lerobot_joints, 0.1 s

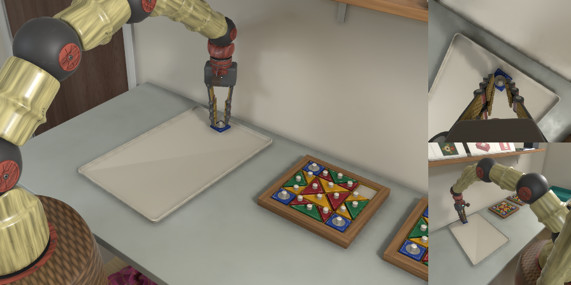R joints -21 52 18 53 0 56 -25, 754 276 40, 0 0 -100, 72 -70 0, 24. Torso joints 170. Base. Camera -62 -757 832, 51 66 -56, 80 -61 1
{"j1.pos": -20.9, "j2.pos": 51.8, "j3.pos": 18.2, "j4.pos": 53.4, "j5.pos": -0.2, "j6.pos": 56.3, "j7.pos": -24.7, "grip.pos": 18, "t1.pos": 169.5, "forward.pos": 0.0, "left.pos": 0.0, "turn_left.pos": 0.0}

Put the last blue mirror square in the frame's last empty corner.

{"j1.pos": -20.8, "j2.pos": 51.8, "j3.pos": 18.5, "j4.pos": 53.6, "j5.pos": -0.1, "j6.pos": 55.6, "j7.pos": -24.8, "grip.pos": 18, "t1.pos": 169.5, "forward.pos": 0.3, "left.pos": -0.1, "turn_left.pos": 0.0}
